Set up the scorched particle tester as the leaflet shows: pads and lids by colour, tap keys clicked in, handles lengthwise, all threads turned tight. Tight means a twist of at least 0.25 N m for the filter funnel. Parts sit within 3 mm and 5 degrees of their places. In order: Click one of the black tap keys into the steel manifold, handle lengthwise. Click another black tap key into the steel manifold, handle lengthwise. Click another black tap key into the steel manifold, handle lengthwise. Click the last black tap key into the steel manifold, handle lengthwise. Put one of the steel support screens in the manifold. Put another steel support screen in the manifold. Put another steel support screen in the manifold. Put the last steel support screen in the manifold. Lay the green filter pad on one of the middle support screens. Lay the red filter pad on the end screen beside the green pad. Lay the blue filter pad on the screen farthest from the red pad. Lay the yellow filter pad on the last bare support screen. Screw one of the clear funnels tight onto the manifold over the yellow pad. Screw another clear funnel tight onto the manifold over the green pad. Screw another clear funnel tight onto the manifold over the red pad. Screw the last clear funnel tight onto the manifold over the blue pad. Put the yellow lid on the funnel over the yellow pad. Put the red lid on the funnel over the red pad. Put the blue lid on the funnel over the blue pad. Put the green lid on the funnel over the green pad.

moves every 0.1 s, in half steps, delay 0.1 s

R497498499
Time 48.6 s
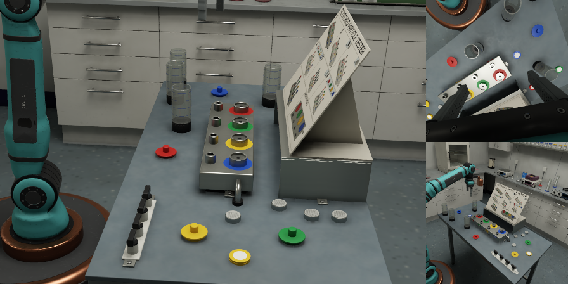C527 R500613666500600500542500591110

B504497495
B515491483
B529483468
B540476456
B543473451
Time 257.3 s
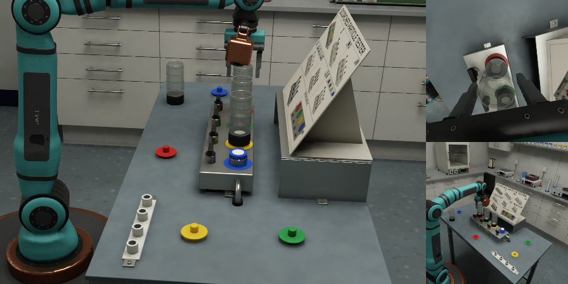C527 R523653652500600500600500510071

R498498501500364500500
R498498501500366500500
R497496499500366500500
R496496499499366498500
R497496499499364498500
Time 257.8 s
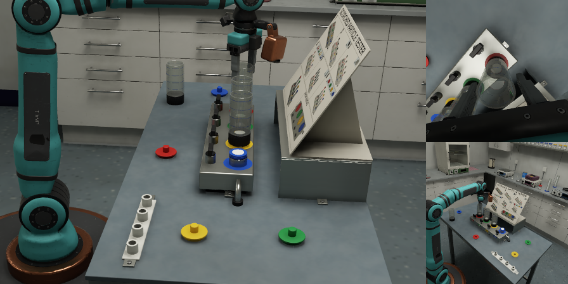C527 R523654653500600500542500591071

R497498499500364500500
R497498499500364500500
R497498499500364500500
R496496499500364500500
R496496499500364500500
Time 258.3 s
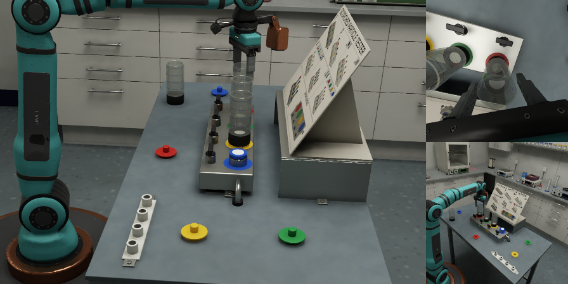C527 R523654652500600500442501581071

R498498501500366500500
R498498501500366500500
R497498499499366503500
R497498499499364503500
R497498499501364502500
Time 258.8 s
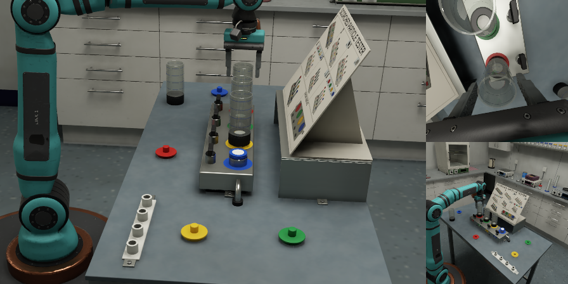C527 R523654653500600499400500491071

R497498499500364500500
R497496499500364500500
R498496501498366501500
R498496501498368501500
R498498501498394501500
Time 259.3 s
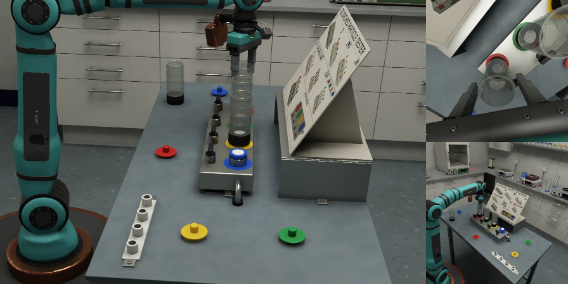C527 R523654652500600500458500409071

R496498499500436500500
hold
hold
hold
hold
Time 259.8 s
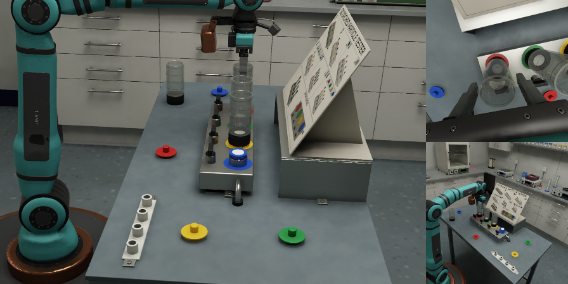C527 R523654653500600500495500400071

R497496499500500500460
R497496499500500500460
R497496499500500500460
R498498501500500500490
R498498501500514500490
R498498501500540500490
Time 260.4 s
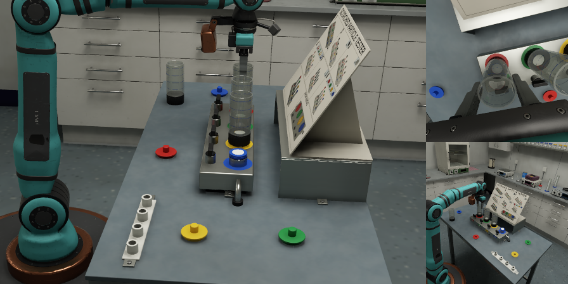C527 R523654652500600499493500400057

R498498501500572500500
R498498501500602500500
R498498501500624500500
R498498501500634500500
R498498501499636498500
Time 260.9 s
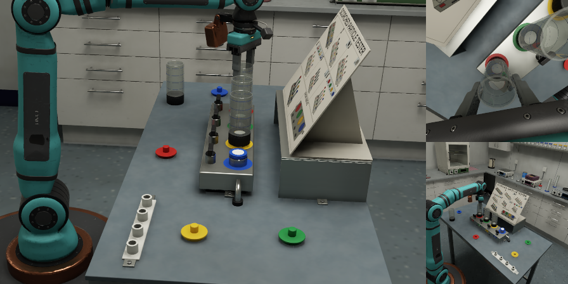C527 R523654652500600499426499432057

R498498501501636497500
R498498501501636497500
R498498501499638498500
R498498501499638498500
R498498501499638498500
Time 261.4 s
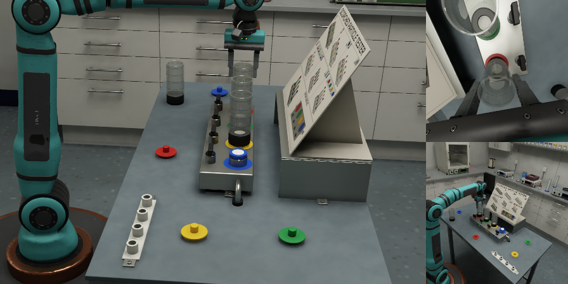C527 R523654652499600500405499530057

R498498501499636498500
R498498501499636498500
R498498501499636498500
R500498500499636498500
R500498500499636498500
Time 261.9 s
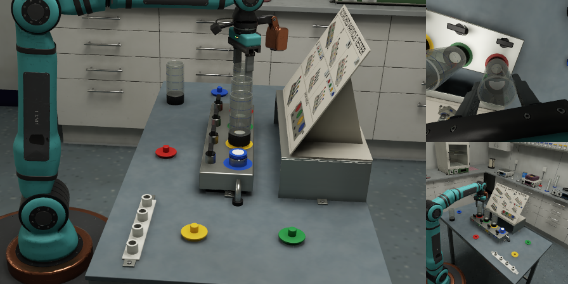C527 R523654652500600500477500597057

R500498500499638498500
R500498500499638498500
R500498500497638499500
R500498500497624499500
R500498500497600499500
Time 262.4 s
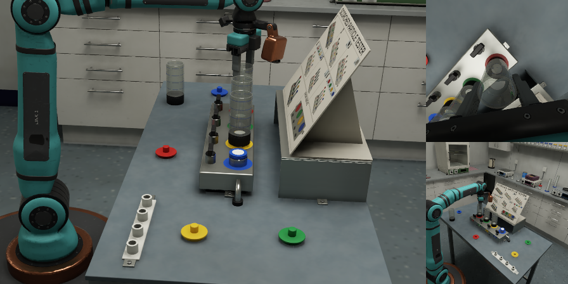C527 R523654652500600500572500569057

R498498501497580499500
R498498501497570499500
R498498501498566501500
R498498501500568500500
R498498501500558500500
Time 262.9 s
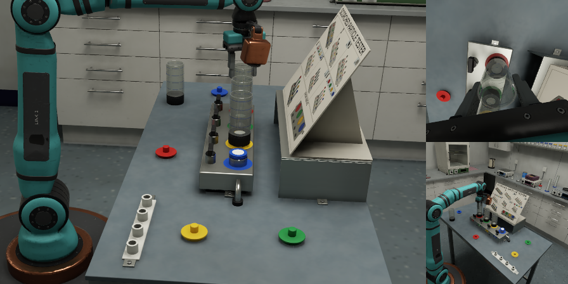C527 R523654652500600499597500524057

R498498501500542500500
hold
hold
hold
R499498498500504500520
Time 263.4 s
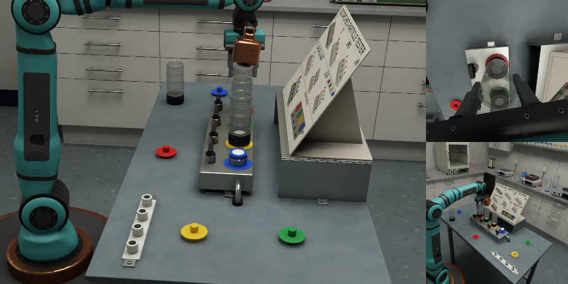C527 R523654653500600499600500508058

hold
hold
hold
R496492499
R496478499
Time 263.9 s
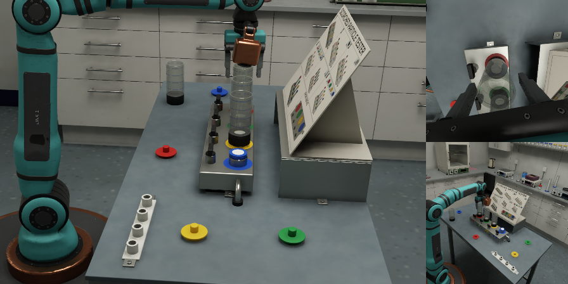C527 R523654653500600499600500507078

R496462499
R496444501
R491436505499498498500
R475440524499490498500
R452450545500480500500
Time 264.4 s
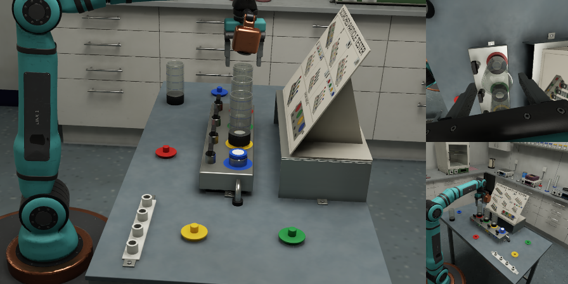C527 R522643654500600499600500508078

R428466566500470500500
R416480579500462500500
R408490587502456499500
R407498589503454501500
R405502590503454501500
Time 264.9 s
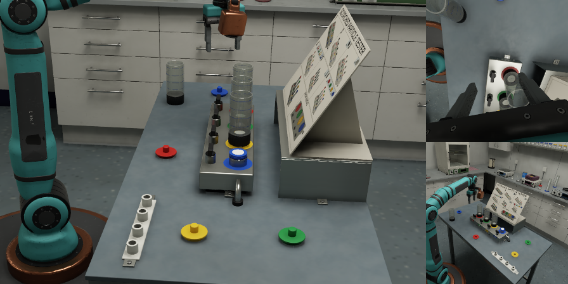C527 R505639671501600499593499536078

R406506592501454502500
R406510592501454502500
R408518591501454502500
R409526588503456501500
R410536586502456499500
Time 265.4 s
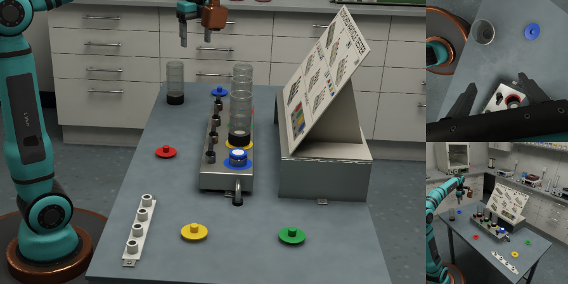C527 R485642691500600499575501566078

R421550575502458499500
R433562561503462501500
R457564539501474502500
R476554522501486502500
R490532508
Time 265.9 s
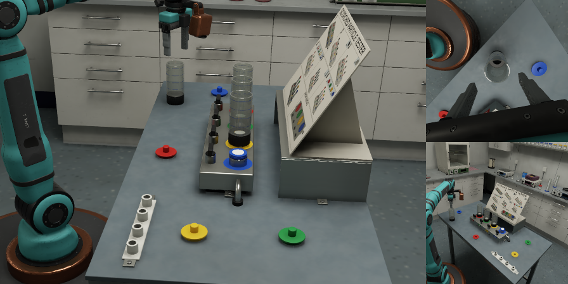C527 R472655703500600499557501582078

hold
R496502499502500499500
hold
hold
R498516501
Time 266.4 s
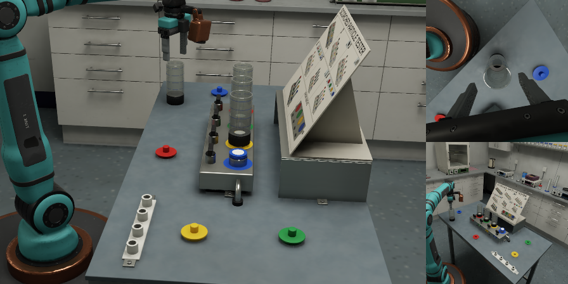C527 R472657703500600500556500583078

R498532501
R498544501
R497542499
R497536499
R497532499
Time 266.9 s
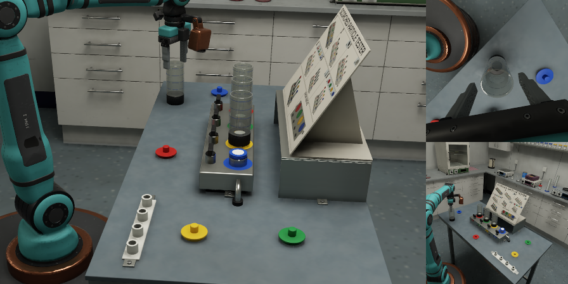C527 R472665703500600500556500583078

R498526501
R497522499
hold
hold
hold
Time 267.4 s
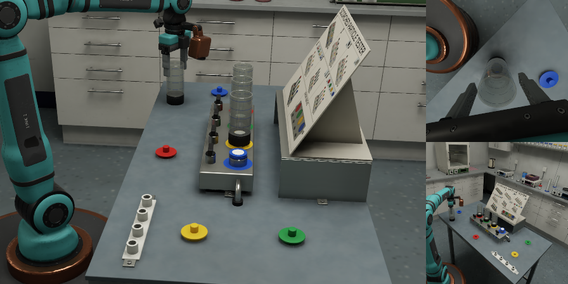C527 R472670703500600500556500583078

R496498501500500500460
R496498501500500500460
R498498501500500500460
R497498499500500500490
R497496499500500500490
R497480499500500500490
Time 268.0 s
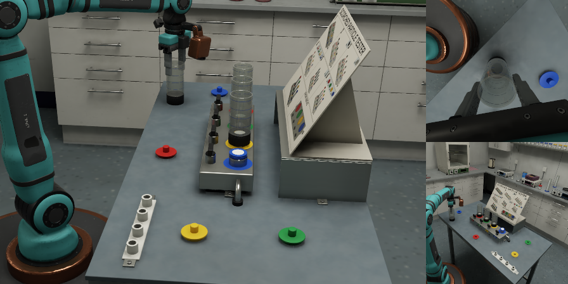C527 R472670703500600500556500583057

R499462496
R500440483500496500500
R504426464499494498500
R507420438499490498500
R514422414500486500500
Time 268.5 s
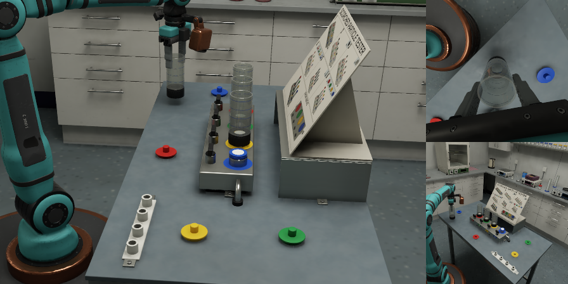C527 R473660699500600500554500584057

R517434396500484500500
R520446386500482500500
R520456378499482498500
R520464374499482498500
R520470374497482499500
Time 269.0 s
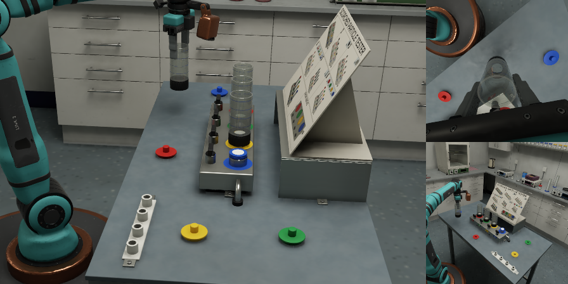C527 R477647676500600501543499590057

R519474372497482499500
R521480371497482499500
R523484370497482499500
R523486370497484499500
R523486370498482501500
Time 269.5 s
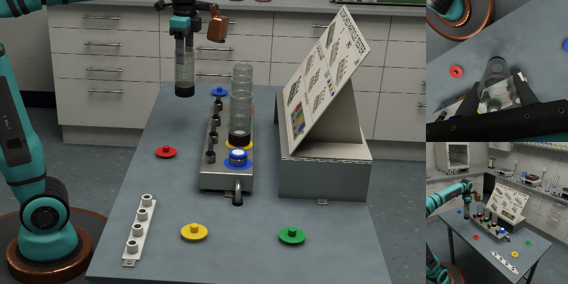C527 R483642648500600501530499595057

R523488370498482501500
R523488370497482499500
R526490372497482499500
R528488371497482499500
R529490370498482501500
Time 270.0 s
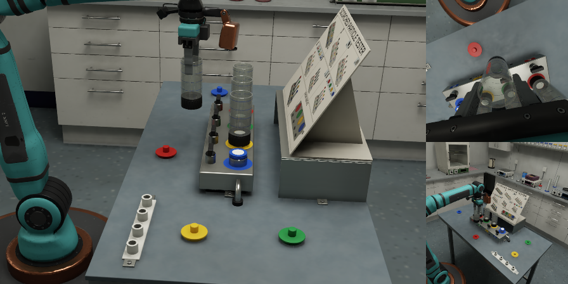C527 R488640619500600501517499599057

R532488371498482501500
R535490373498482501500
R540488375497482499500
R547490377497482499500
R553490383497484499500
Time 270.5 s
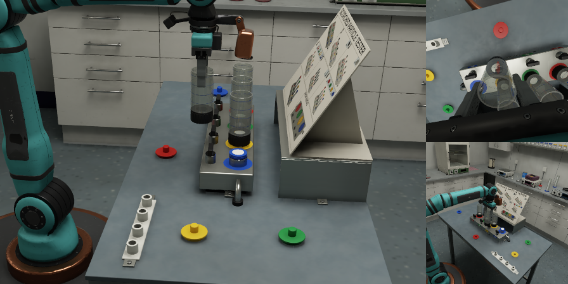C527 R496637592500600501503499600057

R564492400498484501500
R572496423498486501500
R579510442498488501500
R575526456500490500500
R554538472
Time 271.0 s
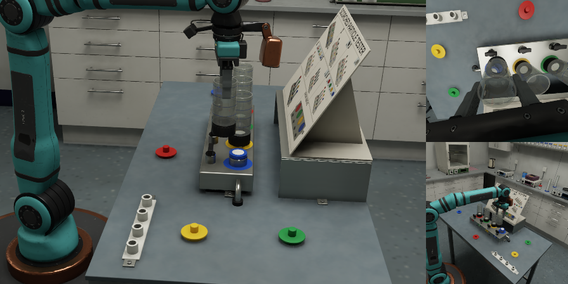C527 R512637573500600500492500600057

R529540487499496498500
R508528497
R500512500
hold
hold
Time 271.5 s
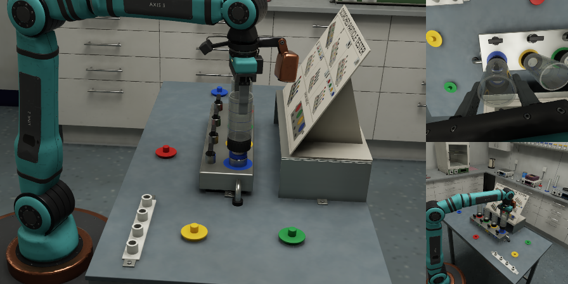C527 R517644570500600500490500599057

R498504501
R496510499
R496514499
R497514499
R498514501
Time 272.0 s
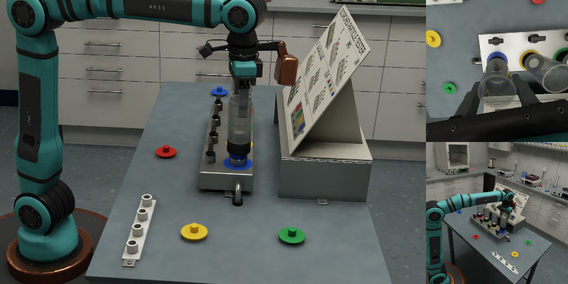C527 R517647570500600500490500599057

R498516501
R498516501
R498518501
R498518501
R498518501
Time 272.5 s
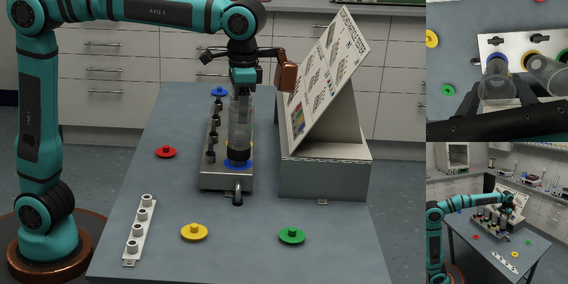C527 R517650570500600500490500599057

R498520501
hold
hold
R498506501
R498492501
R498490501
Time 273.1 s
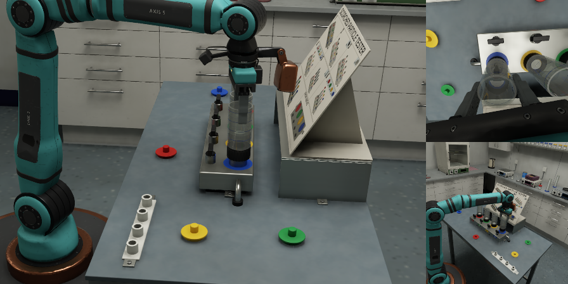C527 R518650570500600500490500599057

hold
hold
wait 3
R496498501
R496504501
R496510501
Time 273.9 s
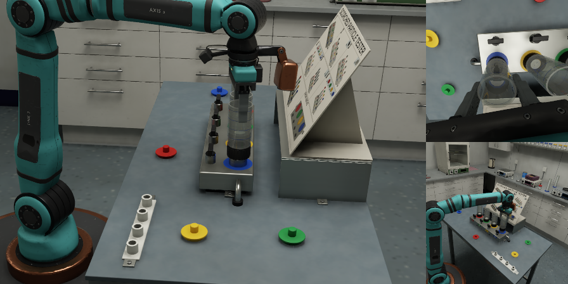C527 R517649570500600500490500599057

R498514501
R498514501
R498510501
hold
hold
